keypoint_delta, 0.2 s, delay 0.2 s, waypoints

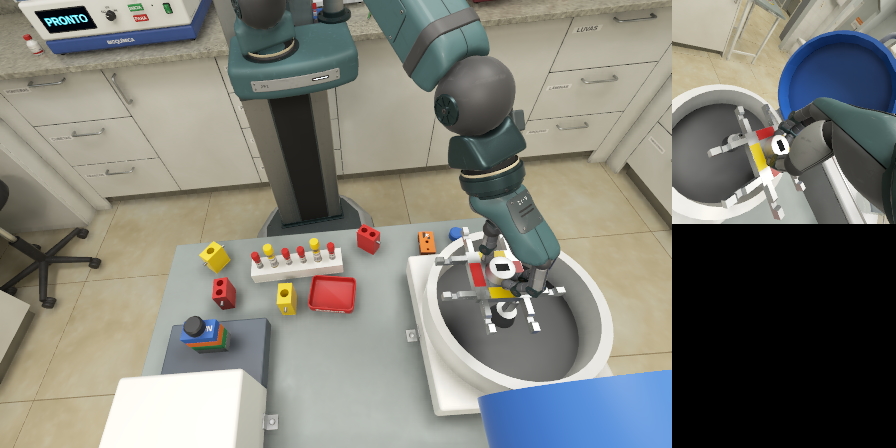R 190 419 222, -3 100 2, 54 3 -84, 26, tips 15 25 124, 25 66 126, 7 66 125. Base. Camera 669, -7 80 60, 100 8 0

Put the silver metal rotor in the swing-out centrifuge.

R547529501512502485499499510t503524493i497486495m499491496 B500500500
